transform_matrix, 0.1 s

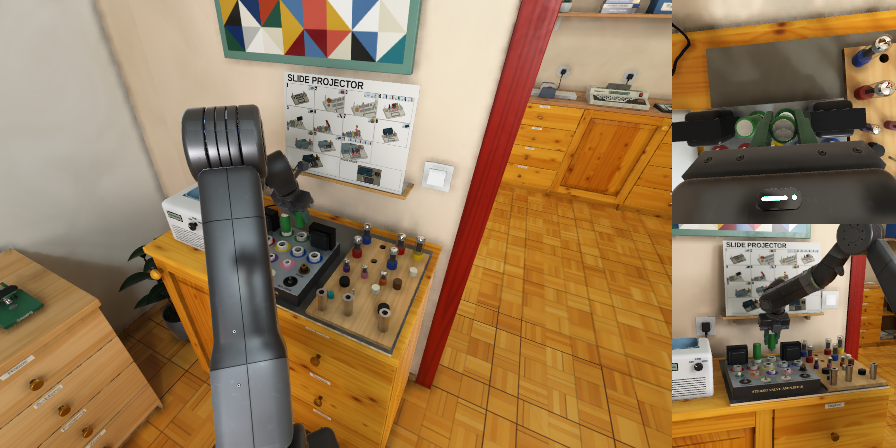R 706 -244 137, 27 -32 -91, -76 -65 0, 30. Base. Camera -86 -34 689, 75 -31 -58, -38 -92 0
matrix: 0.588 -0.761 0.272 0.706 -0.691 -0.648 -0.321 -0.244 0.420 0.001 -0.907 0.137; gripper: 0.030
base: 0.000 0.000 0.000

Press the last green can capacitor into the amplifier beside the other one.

matrix: 0.589 -0.761 0.272 0.706 -0.690 -0.648 -0.321 -0.244 0.421 0.001 -0.907 0.121; gripper: 0.000
